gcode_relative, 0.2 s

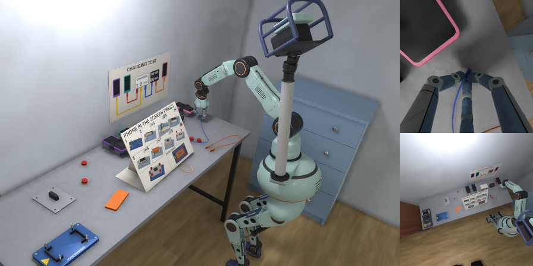R 553 -151 35, 1 -18 -98, -91 -40 7, 5, tips 0 -12 147, 7 7 145, -8 6 145. Base. Camera -390 1551 1072, 41 -75 -51, -84 -54 11

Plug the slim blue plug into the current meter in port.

G91 G1 X-0.9 Y0.4 Z15.2 A0.2 B0.4 C0.0 S0.0
M100 (thumb) 0.0 5.6 -2.9
M100 (index) -7.8 -4.1 -4.8
M100 (middle) 6.9 -4.0 -4.9
